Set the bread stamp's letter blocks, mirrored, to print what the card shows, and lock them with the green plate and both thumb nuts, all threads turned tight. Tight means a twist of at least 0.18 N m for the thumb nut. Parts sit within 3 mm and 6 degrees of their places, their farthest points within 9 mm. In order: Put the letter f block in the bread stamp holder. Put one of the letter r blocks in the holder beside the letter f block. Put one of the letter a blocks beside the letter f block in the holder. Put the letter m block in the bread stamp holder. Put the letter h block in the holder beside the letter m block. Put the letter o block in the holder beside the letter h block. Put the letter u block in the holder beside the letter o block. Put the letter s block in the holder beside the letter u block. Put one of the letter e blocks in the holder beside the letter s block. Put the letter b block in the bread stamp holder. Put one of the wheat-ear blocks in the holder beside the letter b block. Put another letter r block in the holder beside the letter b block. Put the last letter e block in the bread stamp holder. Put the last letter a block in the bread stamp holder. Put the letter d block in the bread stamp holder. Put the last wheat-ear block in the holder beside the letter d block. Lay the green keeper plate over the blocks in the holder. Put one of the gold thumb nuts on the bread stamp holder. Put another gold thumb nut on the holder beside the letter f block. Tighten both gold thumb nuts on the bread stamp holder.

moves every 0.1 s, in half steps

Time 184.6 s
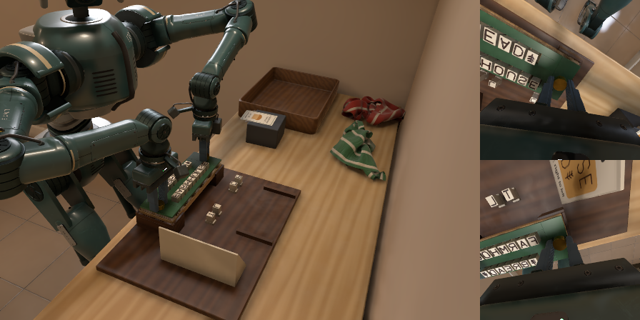C534 R463658430499600501444500417025e412595377 L488657487500600500521500598024e508575553

R502500500500612500500 L500500500500612500500
R502500500500612500500 L500498498500612500500
R502500498500612500500e500498500 L500498498500612500500e500502500
R502500498500610500500 L500500498498610500500
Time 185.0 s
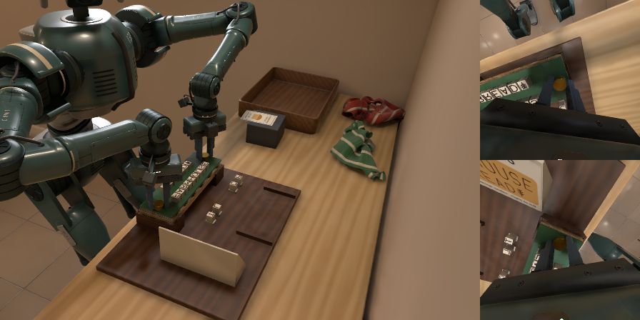C534 R464658430499600501403499476025e412596377 L488657487500600500581500559024e509577554

R502500498500612500500 L500498498498612500500
R502500498500596500510 L500498498500594500510
R502500498500520500507 L500498498500518500507
R502500498500434500500e500492502 L500500498500436500500e497488496
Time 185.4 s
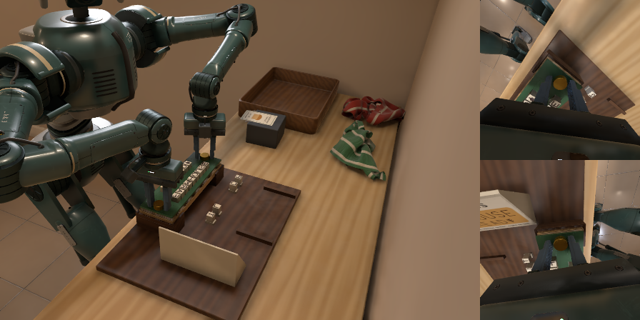C534 R464658430499600501403499522032e412597377 L488657486500600500599500516031e509578554

R500500502500396500500 L500502500498398500500
R498500502500390500500 L498500502500390500500
R498500500498390500500 L498500502500390502500
R500500498500390500500 L500500500500388502500e498490498
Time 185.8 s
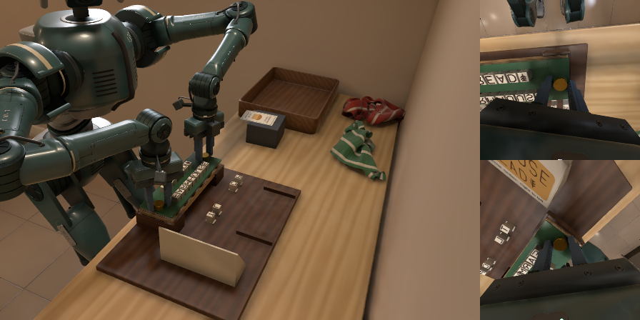C534 R464658430499600500417499444032e412596377 L488657487500600499555501583031e509577554

R500500500500388500500 L502500500500388500500
R500500500500390500500e502490500 L500500500500390500500
R500500500500390500500 L500500500500390500500
R500500500500390500500 L500500500500390500500
